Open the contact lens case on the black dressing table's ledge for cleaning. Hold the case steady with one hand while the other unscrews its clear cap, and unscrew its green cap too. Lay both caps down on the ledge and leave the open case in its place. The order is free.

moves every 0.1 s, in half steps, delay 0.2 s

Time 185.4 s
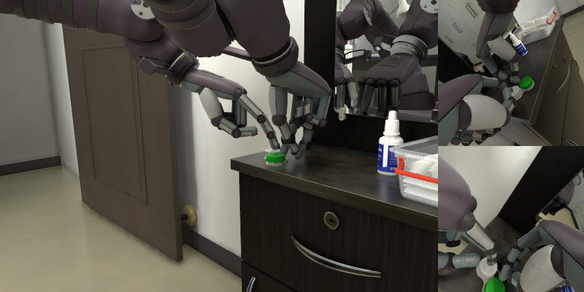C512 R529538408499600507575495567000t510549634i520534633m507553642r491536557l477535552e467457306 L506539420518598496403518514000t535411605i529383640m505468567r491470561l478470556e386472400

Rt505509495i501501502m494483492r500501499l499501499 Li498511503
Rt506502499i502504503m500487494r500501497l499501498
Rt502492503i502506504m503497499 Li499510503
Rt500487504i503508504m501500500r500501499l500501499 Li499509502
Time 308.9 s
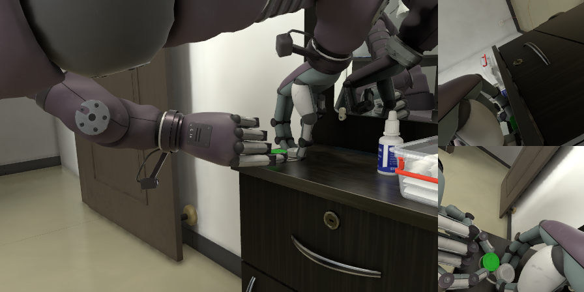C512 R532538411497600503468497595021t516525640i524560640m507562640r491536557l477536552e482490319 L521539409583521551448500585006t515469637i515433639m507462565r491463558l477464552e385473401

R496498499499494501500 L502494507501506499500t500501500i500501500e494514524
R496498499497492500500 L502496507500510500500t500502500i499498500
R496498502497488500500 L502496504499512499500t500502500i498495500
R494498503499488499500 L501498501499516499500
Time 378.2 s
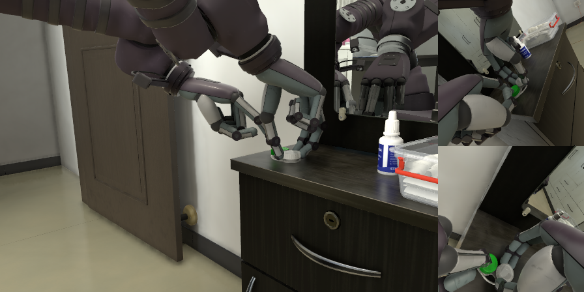C512 R529538407502600502593498537021t518525639i525560640m509562641r490537557l477535552e462451318 L507542423528596494406528516000t535411605i530384641m505469567r491471561l479469556e391475392

hold
Ri495476489m498476488 Li495527505
hold
hold
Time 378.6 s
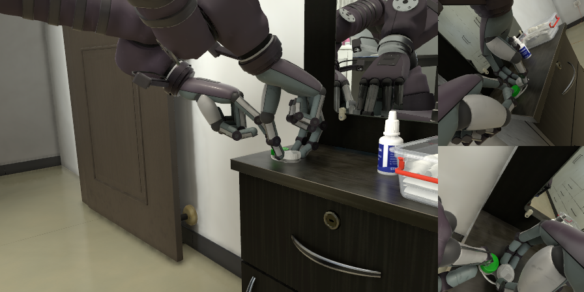C512 R528538408502600502591498541020t516526639i526559640m507562641r490537557l477535552e462451317 L507542423528596494406529516000t535411605i530383640m505469567r491471561l479469556e391475392

Rm499475487 Li495527506
R497498497499496501500
R497498497499494501500
R494498497499492501500 L489548501
R496496496500490500500 Li494527506
R497496494500490500500t505539483i494480490
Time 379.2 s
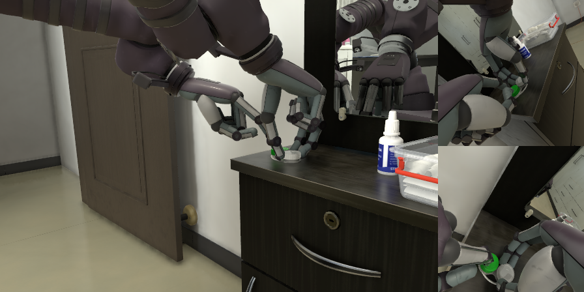C512 R528538408502600501591498541020t514526639i526558640m509563641r490537557l477535552e462451317 L507542423528596494406529516000t535411605i530383640m505469567r491471561l479469556e391475392

R500496494500490500500t510538484 L487548502
hold
R498496496499494501500t511539484i494480490 Li494527507
hold
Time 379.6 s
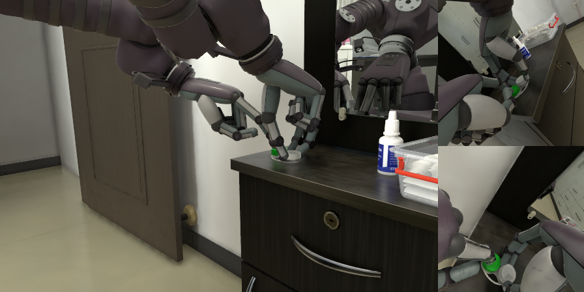C512 R528538408502600502589498546019t506527638i526556639m511564642r490537557l477535552e461451316 L507542423528596494406529517000t535411605i530383640m505469567r491471561l479469556e391475392

Rt512539483m494472486 Li494526507
hold
R498498496t512540483
R500498500500500500500
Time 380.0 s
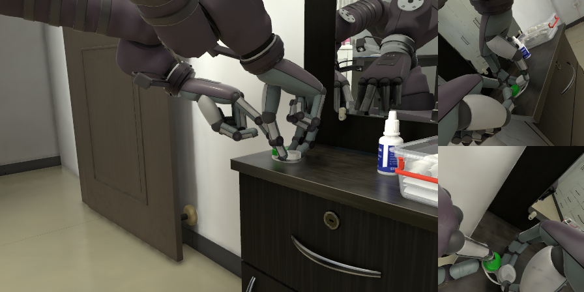C512 R528538408501600502588498548019t509526639i525557640m510564642r490537557l477535552e462451316 L507542423528596494406528517000t535411605i530382640m505469567r491471561l479469556e391475392

Li494527506
Rt510541482m496472485
hold
Li495528506
